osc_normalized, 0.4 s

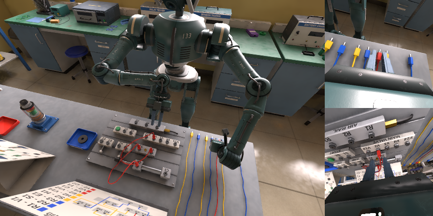R 447 3 115, 61 0 -80, 0 100 0, 23. L 400 327 25, -76 -1 -65, 0 100 -1, 17. Base. Camera 860 143 710, -65 -17 -74, -27 96 1

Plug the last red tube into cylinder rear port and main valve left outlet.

[-0.096, 0.006, 0.123, -0.004, 0.116, 0.002, 0.59, -0.004, 0.000, -0.040, 0.005, -0.004, 0.001, 0.70, 0.000, 0.000, 0.000]
